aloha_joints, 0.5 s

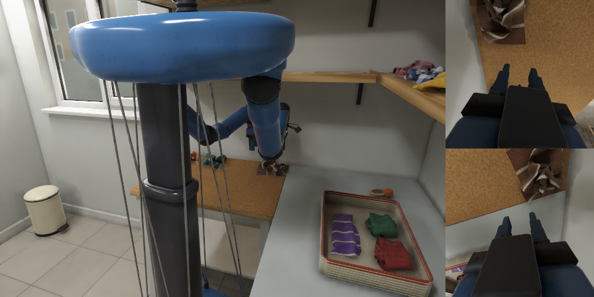R joints -8 32 83 -1 -107 -86, 633 -139 954, 13 0 -99, 99 7 13, 41. L joints -21 37 75 -3 -105 -66, 627 15 953, 13 1 -99, -99 -6 -13, 42. Torso joints 698. Base. Camera -690 -493 1460, 83 44 -35, 46 -89 -2
[-0.373, 0.642, 1.302, -0.058, -1.824, -1.151, 0.45, -0.143, 0.564, 1.444, -0.016, -1.876, -1.499, 0.43, 0.698, 0.000, 0.000, 0.000]

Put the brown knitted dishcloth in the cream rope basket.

[-0.422, 0.768, 1.119, -0.074, -1.800, -0.927, 0.40, -0.092, 0.742, 1.171, 0.021, -1.808, -1.718, 0.40, 0.697, 0.000, 0.000, 0.000]
